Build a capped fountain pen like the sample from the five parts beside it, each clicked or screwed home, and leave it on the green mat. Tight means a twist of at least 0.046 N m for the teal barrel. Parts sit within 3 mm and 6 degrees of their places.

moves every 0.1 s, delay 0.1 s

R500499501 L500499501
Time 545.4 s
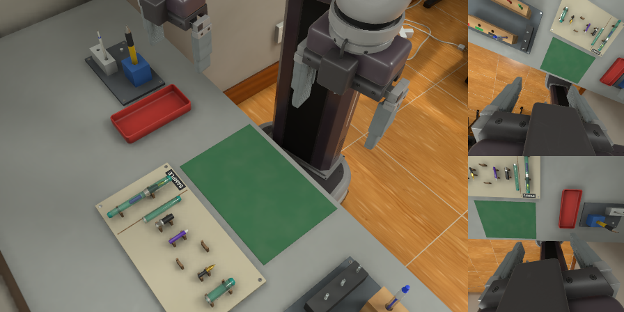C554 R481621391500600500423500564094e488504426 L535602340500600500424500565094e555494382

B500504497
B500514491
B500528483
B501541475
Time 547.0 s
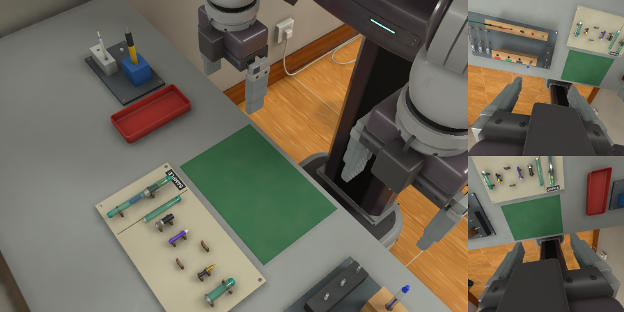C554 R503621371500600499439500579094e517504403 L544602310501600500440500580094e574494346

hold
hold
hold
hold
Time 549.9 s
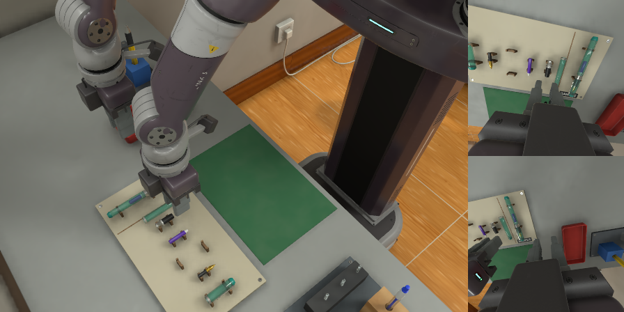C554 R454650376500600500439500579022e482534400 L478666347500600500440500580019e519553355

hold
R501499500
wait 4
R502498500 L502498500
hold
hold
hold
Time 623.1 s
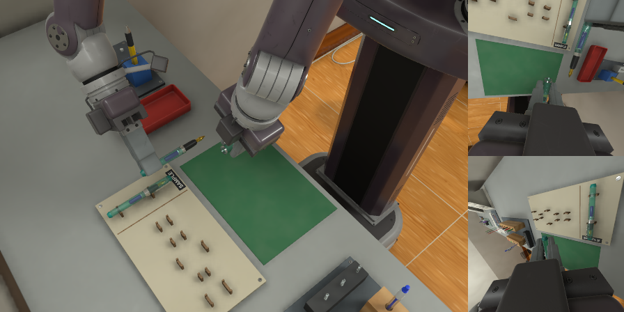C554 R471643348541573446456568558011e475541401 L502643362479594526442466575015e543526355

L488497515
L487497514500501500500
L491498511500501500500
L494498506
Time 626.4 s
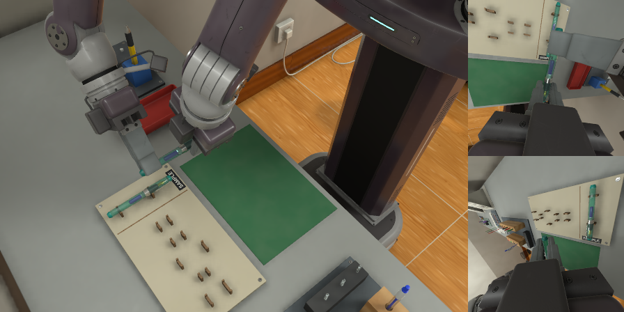C554 R471643348541573446455568558011e475541401 L487642363481594528444466575015e534530356

L503499502
hold
hold
R500499499500501500517
hold
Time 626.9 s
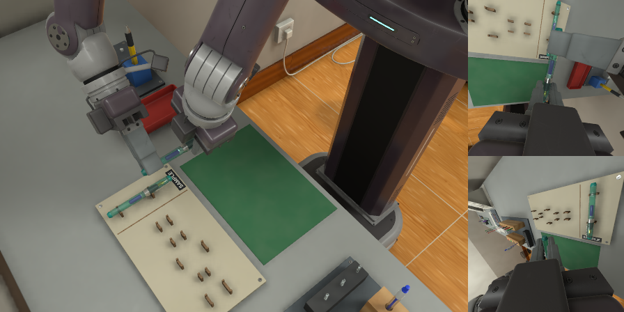C554 R472643348541573446455568558011e475541401 L487642363481594528444466575015e534529356

hold
hold
R499497502
R497493505
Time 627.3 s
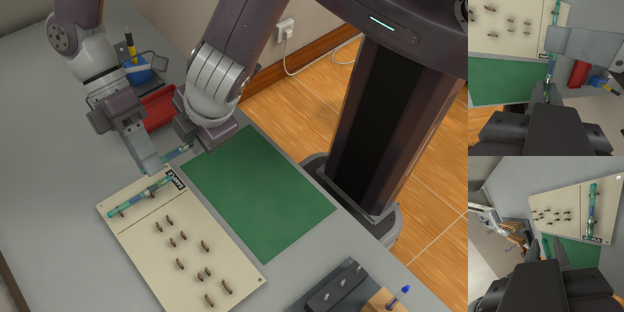C554 R471643348541573446456568558028e475541401 L488642363480594528444466575015e534529356

R493488511 L502501501
R486484518 L505504503499500499500
R478482524 L510512509497500498500
R472483529 L516524515494500497500
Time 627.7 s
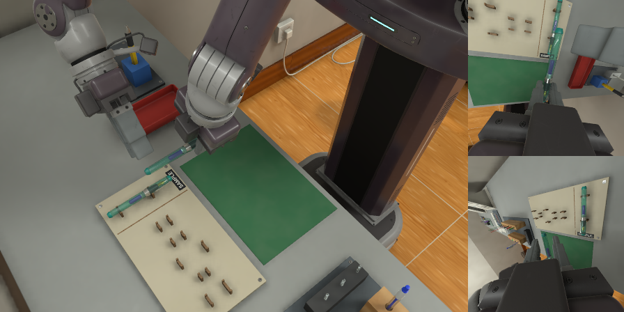C554 R466637354541573445456568558028e474537405 L489644364481595527443468576015e534530356

R474486526 L519530518493499496500
R483491517 L520529517494499496500
R490495510500500501500 L519526515494500496500
R495497507 L520527516494500496500
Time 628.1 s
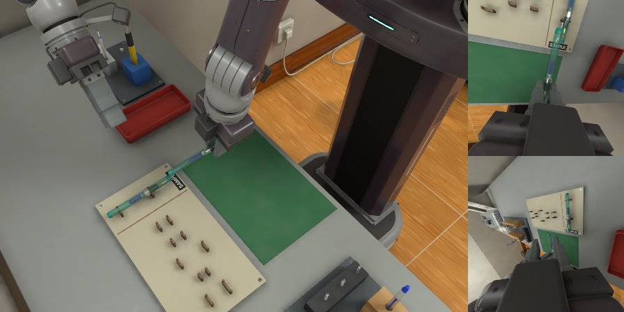C554 R456632364541573445456568558028e470534414 L497657372487598517441479578015e531536363

L522533519494499495500
R501499502 L522535519493499495500
L517529514495500497500
L511520509497500499500
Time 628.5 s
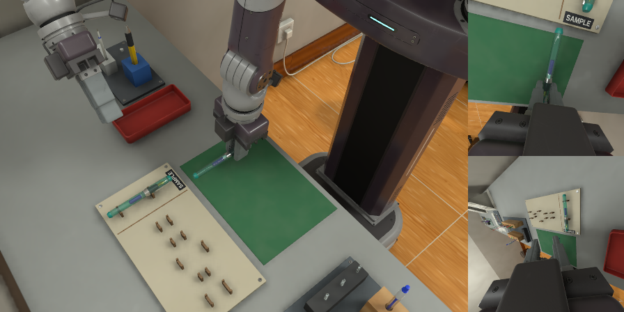C554 R455632365540573445455568558028e469534415 L506672379495600507439491579015e526546373

L506512504
L502506500500500500500
hold
L500500500
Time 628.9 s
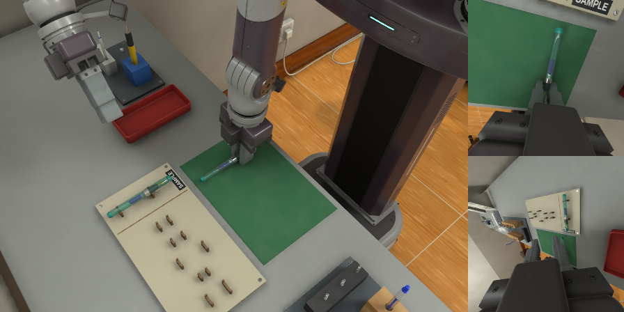C554 R455632365540573445455568558028e469534415 L507677381495600505439493579015e525552376

hold
hold
hold
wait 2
L502499500500500500513
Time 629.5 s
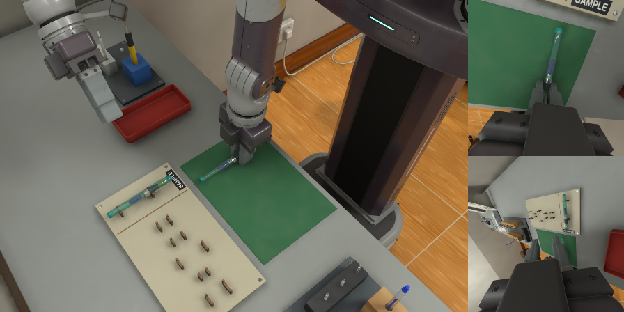C554 R455632365540573445456568558028e469534415 L507677381495600505439493579015e525552376

hold
hold
hold
L501498500
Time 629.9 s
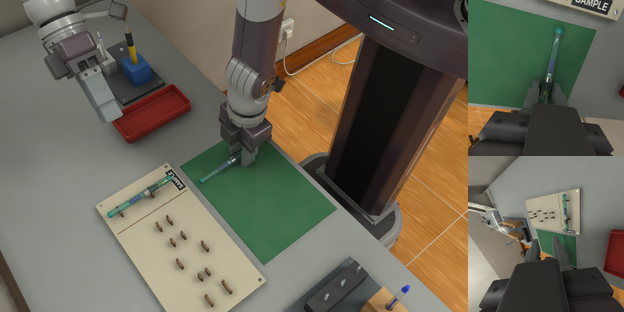C554 R455632365540573445456568558028e469534415 L507677381495600505439493579028e525552376

L501494499
L501487498
L501477496
L501469494
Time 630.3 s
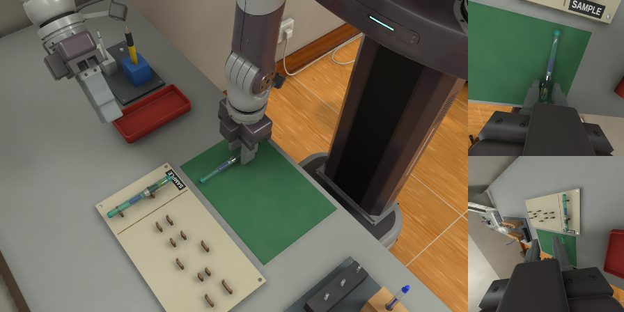C554 R455632365540573445456568558028e469534415 L507673380495600505439493579028e525549376

L500466492
L501471491
L501483494
L501492498
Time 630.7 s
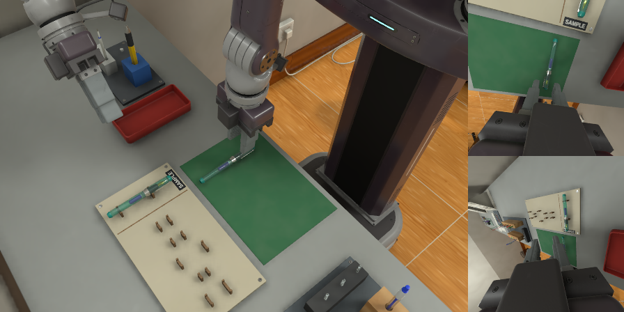C554 R455632365540573445456568558028e469534415 L507660377495600505439493579028e525536373

L502497499
R501499500
hold
hold
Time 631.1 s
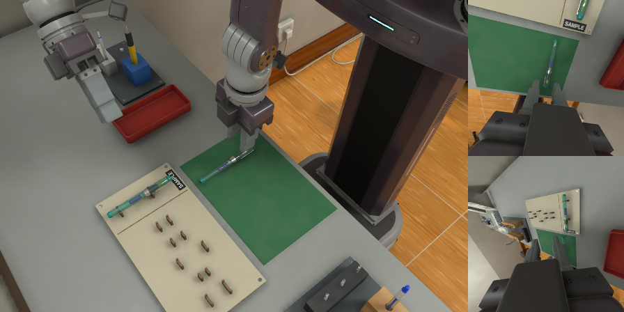C554 R455632365540573445456568558028e469534415 L507659377495600505439493579028e525534373

hold
hold
hold
hold
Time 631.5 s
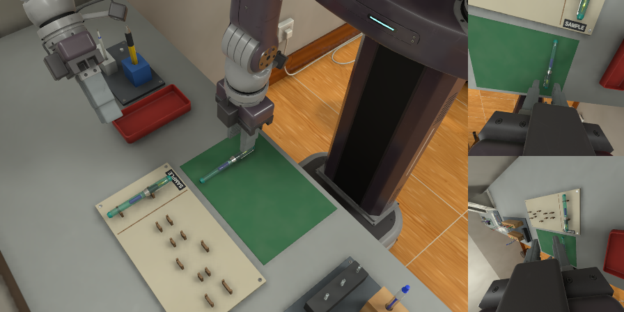C554 R455632365540573445456568558028e469534415 L507659377496600505439493579028e525534373

hold
hold
hold
hold
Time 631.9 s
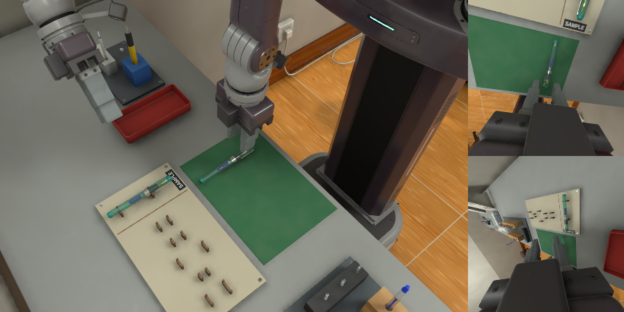C554 R455632365540573445456568558028e469534415 L507659377496600505439493579028e525534373

done
